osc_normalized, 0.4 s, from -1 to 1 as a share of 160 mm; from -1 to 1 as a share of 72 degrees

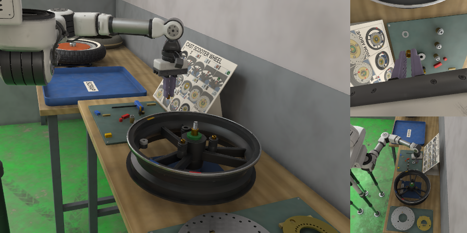R 685 219 145, 0 0 -100, -99 -13 0, 11. Base. Camera 249 -801 541, 38 83 -40, 92 -38 8

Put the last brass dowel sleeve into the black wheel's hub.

[-0.067, -0.571, 0.100, 0.000, 0.000, 0.000, 1.00, 0.000, 0.000, 0.000]
